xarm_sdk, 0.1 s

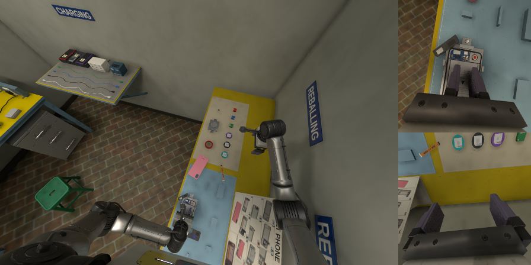R 537 -224 1140, 1 1 -100, 100 3 1, 94. L 137 66 914, 59 -4 -81, -7 -100 0, 20. Base. Camera 221 14 1799, 43 10 -90, 22 -98 0
right.set_servo_cartesian([537.5, -223.5, 1140.5, 179.4, -0.6, 91.7])
right.set_gripper_position(850)
left.set_servo_cartesian([137.3, 66.5, 914.3, 179.8, -36.4, -3.9])
left.set_gripper_position(184)
base.move(0.0, 0.0, 0.0)

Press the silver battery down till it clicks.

right.set_servo_cartesian([537.3, -223.5, 1139.9, 179.4, -0.7, 91.7])
left.set_servo_cartesian([153.1, 53.3, 932.5, 179.9, -35.8, -2.4])
base.move(-0.1, 0.0, 0.0)
